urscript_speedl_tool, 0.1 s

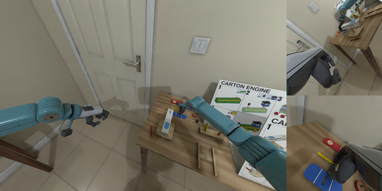R 283 574 475, -18 98 3, 37 4 93, 5, tips 18 32 107, 18 62 108, 6 43 74. L -220 437 289, 6 100 6, -70 8 -71, 5, tips 18 -32 107, 18 -62 108, 7 -44 74. Base. Head 3 41. Camera 571, 0 66 75, 100 0 0

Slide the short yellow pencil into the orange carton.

speedl(in_tool([0.004, 0.000, 0.002, 0.00, 0.00, 0.00]), a=5) # right
rq_move(251) # right
set_thumb([0.000, 0.039, 0.000]) # right
set_index([0.013, -0.051, -0.004]) # right
set_middle([0.000, 0.000, 0.000]) # right
speedl(in_tool([0.000, 0.000, 0.000, 0.00, 0.00, 0.00]), a=5) # left
rq_move(242) # left
set_thumb([0.000, 0.000, 0.000]) # left
set_index([0.000, 0.000, 0.000]) # left
set_middle([0.000, 0.000, 0.000]) # left
set_base([0.000, 0.000, 0.00])
set_head([0.00, 0.00])
